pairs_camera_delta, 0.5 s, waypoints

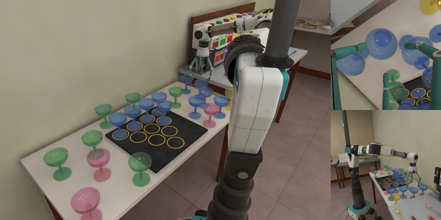R 225 -210 1446, -1 84 54, -21 53 -82, 99, tips 0 -56 199, 48 28 200, -48 28 200. Base. Camera 771, 0 -84 -55

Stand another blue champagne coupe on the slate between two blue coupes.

position x=+14 y=-5 z=+18 rotation rx=+0.4 ry=+0.1 rz=-0.2 grip=+1 thumb thumb_x=+0 thumb_y=+0 thumb_z=+0 index index_x=+2 index_y=+1 index_z=+0 middle middle_x=-2 middle_y=+1 middle_z=+0 | base forward=+0 left=+0 turn_left=+0.0
